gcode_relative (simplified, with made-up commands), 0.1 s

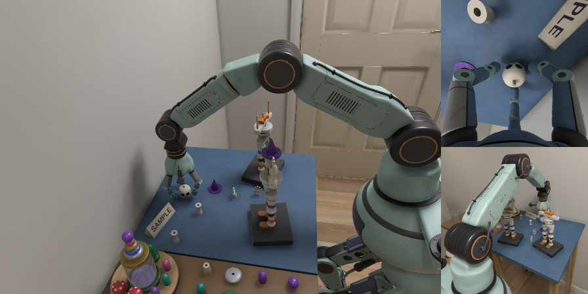R 592 32 830, 0 0 -100, 99 -13 0, 55, tips 0 -36 147, 31 18 147, -31 18 147. Base. Camera 241 736 1549, 23 -78 -59, -97 -23 -8

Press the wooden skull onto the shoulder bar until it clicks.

G91 G1 X0.0 Y0.0 Z0.0 A0.0 B0.0 C0.0 S43.4
